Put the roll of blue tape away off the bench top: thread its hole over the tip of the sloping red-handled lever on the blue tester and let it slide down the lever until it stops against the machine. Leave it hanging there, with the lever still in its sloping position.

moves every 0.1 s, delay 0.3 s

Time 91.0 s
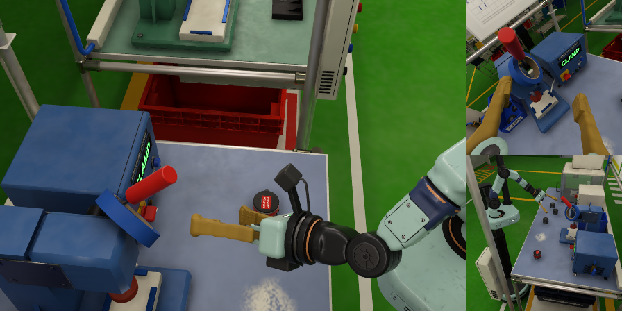C551 R490649343419540544559563551100e573593335

hold
hold
hold
hold
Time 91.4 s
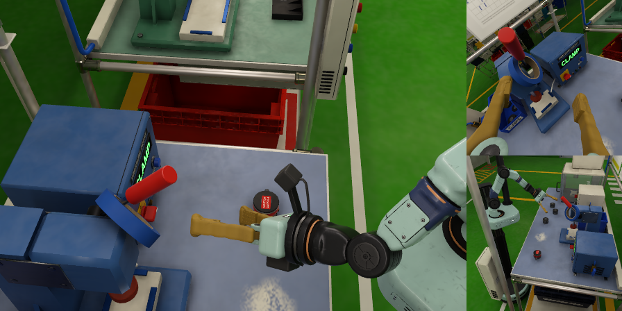C551 R490649343419540544559563551100e573593335

hold
hold
hold
hold
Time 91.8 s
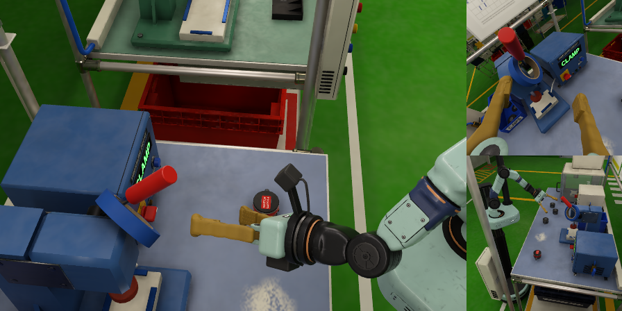C551 R490649343419540544559563551100e573593335

hold
hold
hold
hold
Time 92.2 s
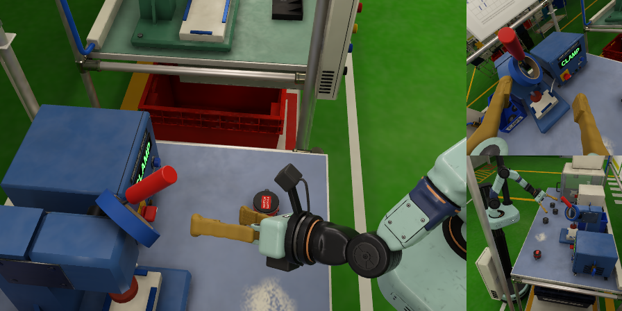C551 R490649343419540544559563551100e573593335

done
